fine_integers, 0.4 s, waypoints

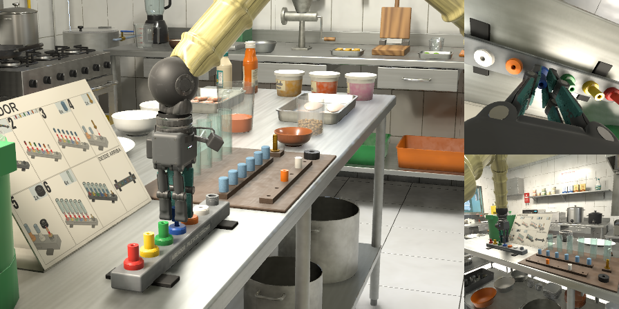R 815 -6 958, 0 -1 -100, 40 92 -1, 13. Base. Camera 803 1325 1388, -6 -97 -24, -100 7 -1
81491,-619,95788,6347,30733,-92,1330,0,0,0

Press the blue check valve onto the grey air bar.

81423,-633,93333,6331,30714,-62,48,3,2,1
